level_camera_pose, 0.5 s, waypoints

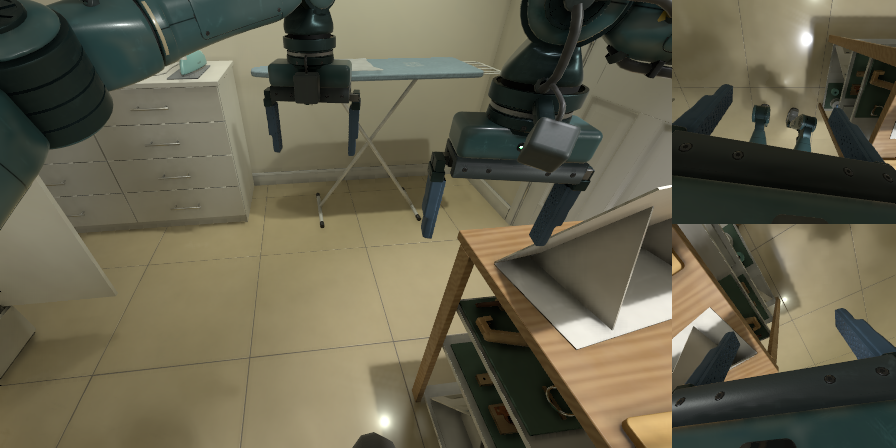R 164 214 266, 0 100 0, -99 0 11, 110. L -35 204 469, 0 100 0, 99 0 -11, 110. Base. Head 6 38. Camera 442, 0 61 79, 100 0 0
R541553316500600500401500511110 L491551367500600500599500489110 B500500500 E500500

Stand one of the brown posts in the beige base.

B420417499
